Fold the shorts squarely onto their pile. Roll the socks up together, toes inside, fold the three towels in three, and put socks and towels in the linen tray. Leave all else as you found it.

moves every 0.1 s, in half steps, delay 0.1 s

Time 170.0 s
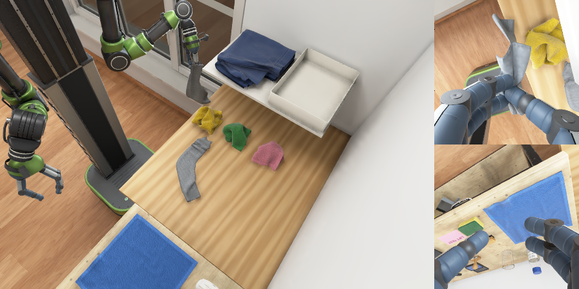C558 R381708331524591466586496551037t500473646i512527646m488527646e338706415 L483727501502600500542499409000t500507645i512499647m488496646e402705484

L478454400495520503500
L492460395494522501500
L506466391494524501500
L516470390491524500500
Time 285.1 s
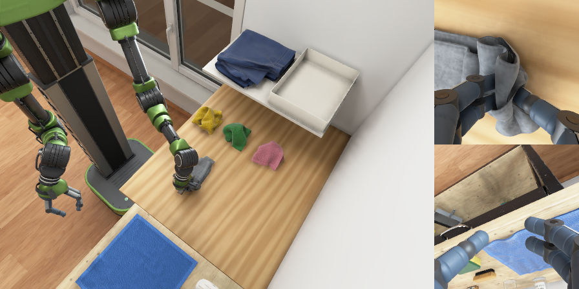C558 R381751331524591466586496551037t500473646i512527646m488527646e338748415 L482797377508599515453517413006t500511645i512488647m488489647e439740456

L502478508460500522500
L503478510460500522500
L506478515460500522500
L509478516459498521500m500526487
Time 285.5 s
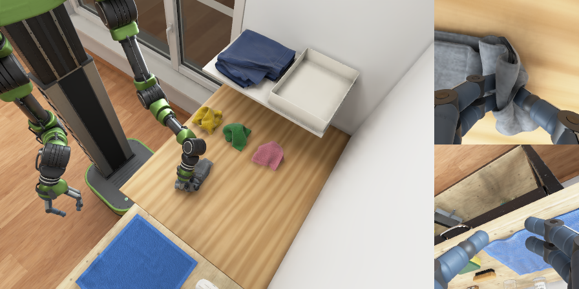C558 R381751331524591466586496551037t500473646i512527646m488527646e338748415 L482794377496600492453491412006t500511645i512488647m488489647e438743464

L511480519460498522500
L512484521460500522500
L513490523460500522500
L513494523460502522500
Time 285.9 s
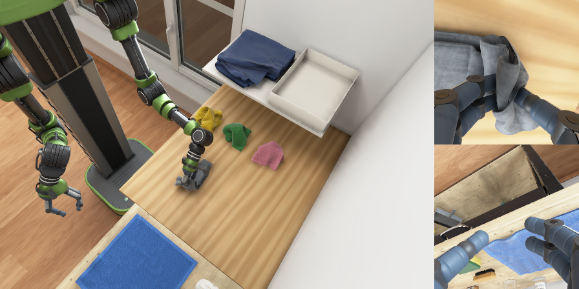C558 R381751331524591466586496551037t500473646i512527646m488527646e338748415 L484791380484594469456465417006t500512645i512488647m488489647e438745471

L515498526460502522500
L518500529460502522500
L518502531460502522500
L519502533462502521500
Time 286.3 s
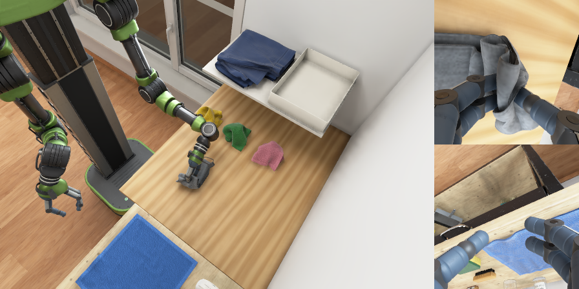C558 R381751331524591466586496551037t500473646i512527646m488527646e338748415 L487791384472581449460442429006t500512645i512488647m488489647e439745474

L519504533465500520500
L520506532470500517500
L520514532476500514500
L518518529481500511500
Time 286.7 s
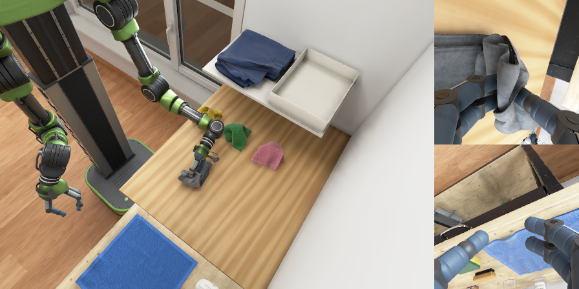C558 R381751331524591466586496551037t500473646i512527646m488527646e338748415 L490792389464567435467426441006t500512645i512489646m488490647e443744476

L514520524484500509500
L508516518490500506500
L505510513
hold
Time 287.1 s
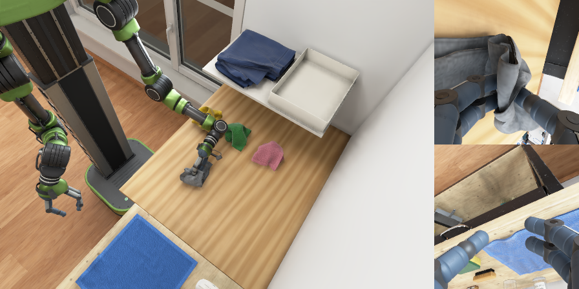C558 R381751331524591466586496551037t500473646i512527646m488527646e338748415 L492795392462561431470421447006t500512646i512489646m488490647e446743476

L499500503498500501500
hold
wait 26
L500500504502500499500
L502500508
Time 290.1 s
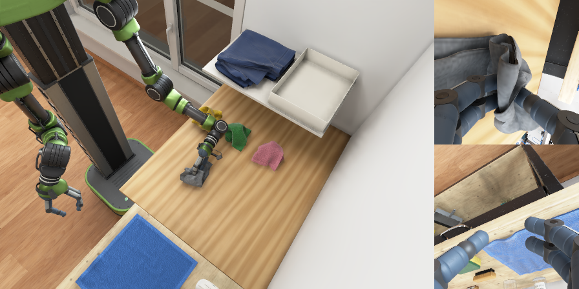C558 R381751331524591466586496551037t500473646i512527646m488527646e338748415 L492795392461561430470421447006t500512646i512489646m488490647e447743476

L507500512505500497500
L509500516507502496500
L511500519509502495500
L511500519509502495500
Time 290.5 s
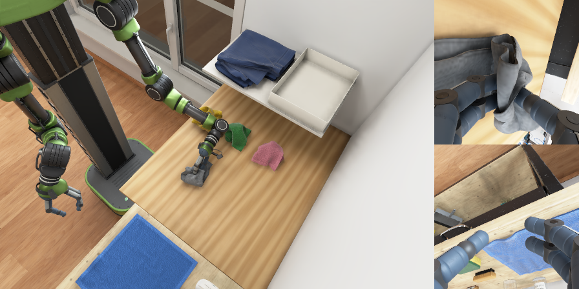C558 R381751331524591466586496551037t500473646i512527646m488527646e338748415 L493795395462564433468423444006t500512646i512489646m488490647e447743476

L511502519509502495500
L511500519509502495500
L510500517507500496500
L506500515505500497500
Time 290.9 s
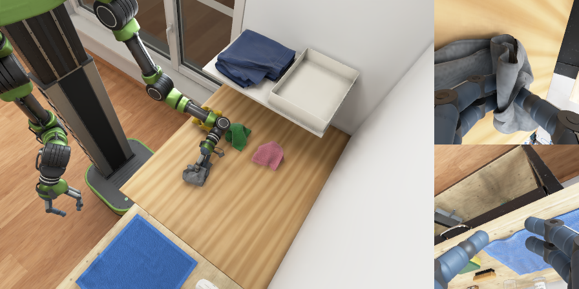C558 R381751331524591466586496551037t500473646i512527646m488527646e338748415 L495796397463568437466427441006t500512646i512489646m488490647e447743477

L503500510
hold
hold
hold
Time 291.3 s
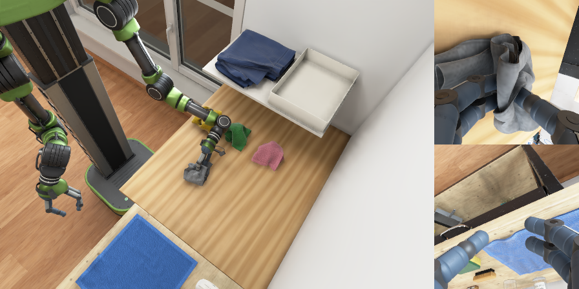C558 R381751331524591466586496551037t500473646i512527646m488527646e338748415 L496796399464570438465428440006t500512645i512489646m488490647e447743477

hold
L500498504511500491500t500469481i500525488m500525487
L502498508523500485500t500479488i500516492m500516492
L504496511534500479500t500499497i500498498m500498498
L504496511537500477500t500514500i500486500m500485500
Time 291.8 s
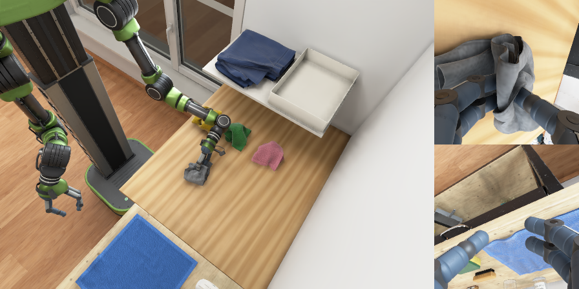C558 R381751331524591466586496551037t500473646i512527646m488527646e338748415 L497796400468576444462435434007t500512645i512488647m488489647e445744478

L506494510539500476500t500517500i500484500m500483500
L504496511541500475500t500518501i500484501m500484500
L503496510542500477500t500509500i500493500m500492500
L505496509541500475500t500502500i500499500m500498500
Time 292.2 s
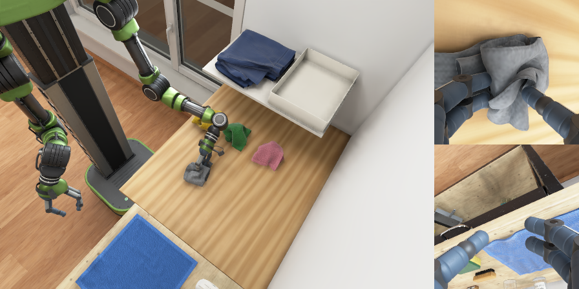C558 R381751331524591466586496551037t500473646i512527646m488527646e338748415 L498796402479591463454458422040t500529645i512472647m488473646e442745477

L504496507541500475500t500498500m500501500
L503496505541500475500
L500496504539498476500m500501500
L498496501536498478500
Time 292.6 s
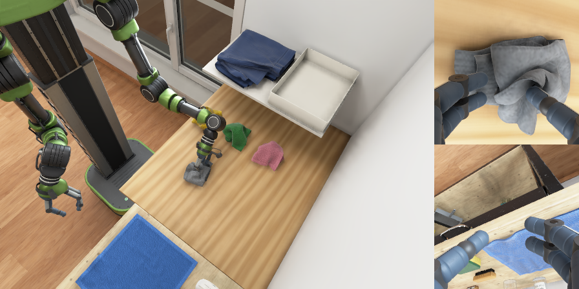C558 R381751331524591466586496551037t500473646i512527646m488527646e338748415 L499796403492599487450484415039t500529645i512473646m488472646e440745474

L498496501523500485500
L500496500514500492500
L500498500505500497500
hold
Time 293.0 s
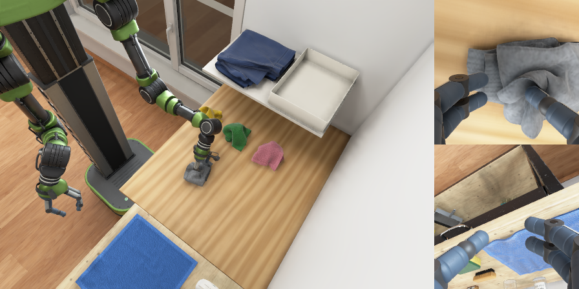C558 R381751331524591466586496551037t500473646i512527646m488527646e338748415 L499796404500600500450500414039t500528645i512473646m488473646e440744472

hold
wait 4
L499494503
L497486504
L497478502502500499500
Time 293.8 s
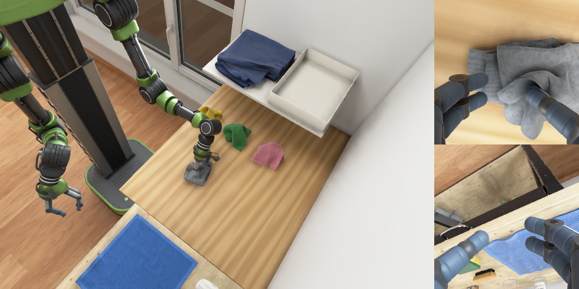C558 R381751331524591466586496551037t500473646i512527646m488527646e338748415 L499795404501600500450501413039t500528645i512473646m488473646e440745472

L496472500503500498500
L496468500
L494466497505500497500
L492470491509500495500
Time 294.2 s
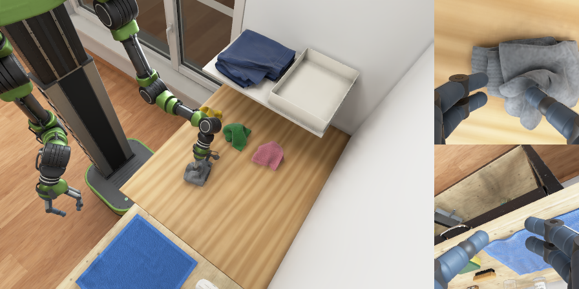C558 R381751331524591466586496551037t500473646i512527646m488527646e338748415 L499791404501600502450502413039t500528645i512473646m488473646e440744472

L490474483511500491500
L486482476511500491500
L485488474512500493500
L488492475509500495500
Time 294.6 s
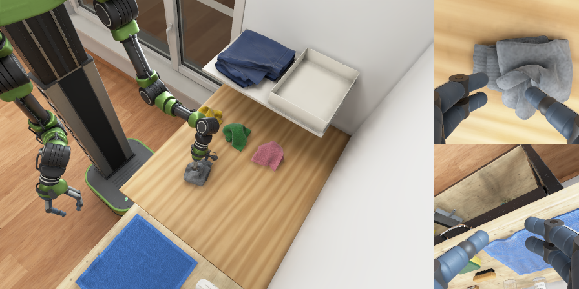C558 R381751331524591466586496551037t500473646i512527646m488527646e338748415 L497787401505600508450510414039t500528645i512473646m488473646e440744469

L491496480507500496500
L494498490
hold
hold
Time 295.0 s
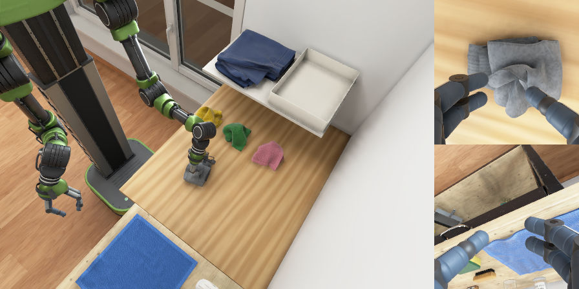C558 R381751331524591466586496551037t500473646i512527646m488527646e338748415 L496787398507599512450514414039t500528645i512473646m488473646e440743466

hold
L498500497503498498500
L495504491505494497500
L491508484510490494500
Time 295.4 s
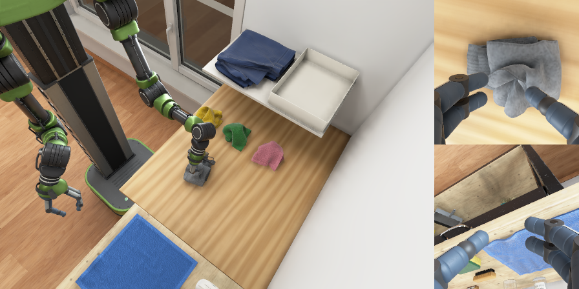C558 R381751331524591466586496551037t500473646i512527646m488527646e338748415 L496787397508599514452517414039t500528645i512473646m488473646e440743466

L490514483514488492500
L490520483516486491500
L492524486516484491500
L492526491512488493500
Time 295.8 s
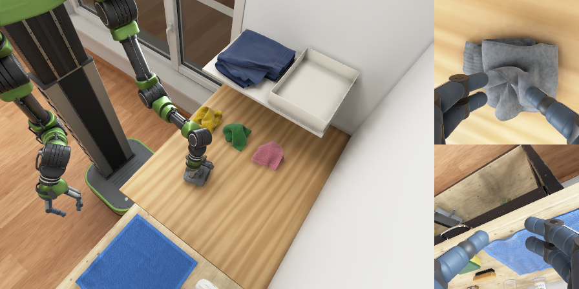C558 R381751331524591466586496551037t500473646i512527646m488527646e338748415 L494790394511597523459525412039t500528645i512473646m488473646e440742462

L495528496509494495500
L497528499505498497500
L498530501
L500530500502500499500
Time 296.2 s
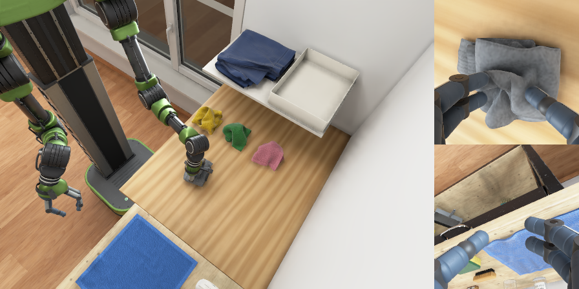C558 R381751331524591466586496551037t500473646i512527646m488527646e338748415 L494795393512595528462530412039t500528645i512473646m488473646e440741461

L498530501502500499500
L500524500
L499520503502500499500
hold
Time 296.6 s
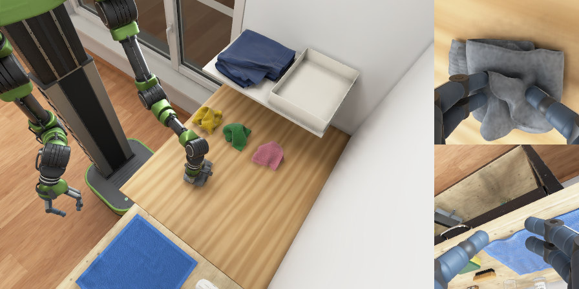C558 R381751331524591466586496551037t500473646i512527646m488527646e338748415 L494799393512595529463531413038t500528645i512473646m488473646e440741461

hold
hold
Lt500500501
hold
hold
hold
Lt500501500
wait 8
Lt500501500
hold
hold
hold
L499500503505500497500t500495500i500505500m500505500
L500500504510500494500
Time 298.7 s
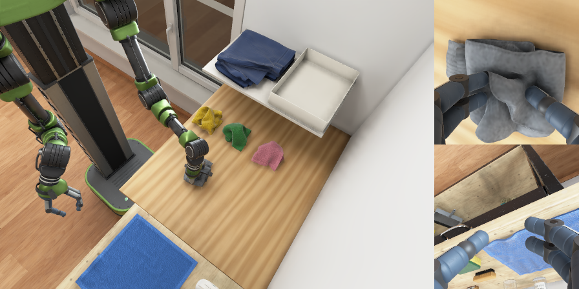C558 R381751331524591466586496551037t500473646i512527646m488527646e338748415 L494800393512595529463532413038t500528645i512473646m488473646e440741460

L501500506514500492500
L502500508514500492500t500495500i500505500m500505500
L502500508513500495500t500495500i500505500m500505500
L503498510511500496500i500505500
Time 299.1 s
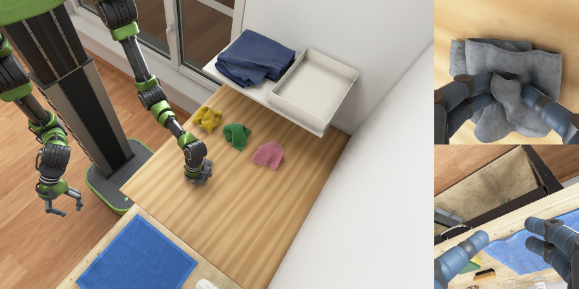C558 R381751331524591466586496551037t500473646i512527646m488527646e338748415 L495800395516592537464540416025t500521645i512479647m488479647e440740458

L503496510505500497500t500495500i500505500m500505500
L503496510500500500500t500495500i500505500m500505500
Li500505500m500505500
Lt500495500i500506500m500505500
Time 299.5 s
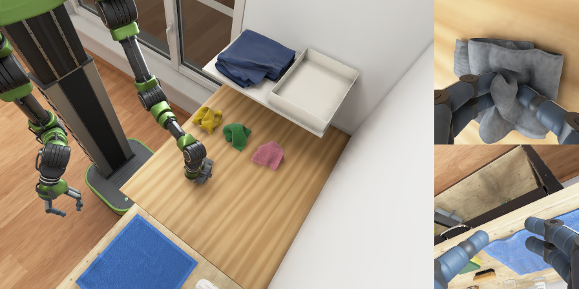C558 R381751331524591466586496551037t500473646i512527646m488527646e338748415 L495800396517591539464542417017t500517645i512483647m488484647e440740458

Lt500495500i500506500m500505500
Lt500495500i500506500m500505500
Lt500495500i500506499m500505500
Lt500494500i500507499m500505500
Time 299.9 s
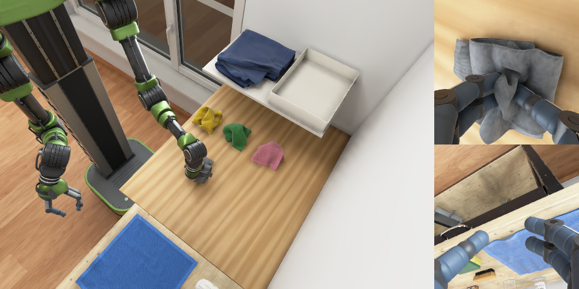C558 R381751331524591466586496551037t500473646i512527646m488527646e338748415 L495800396517591538464542417008t500513646i512488648m488489647e440740458

Lt500494500i500507499m500506500
Lt500493499i500507499m500506499
Lt500498499i500508499m500507499
Li500509499m500508499
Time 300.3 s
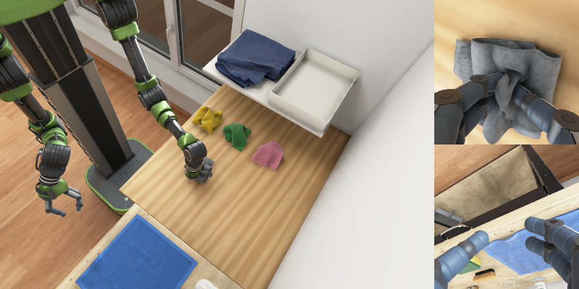C558 R381751331524591466586496551037t500473646i512527646m488527646e338748415 L495800396517591538464542417003t500511647i512490648m488491648e440740458

Li500504498
Lt500487495i500510495m500508496
Lt500475487i500518490m500516490
Lt500466479i500526485m500524485
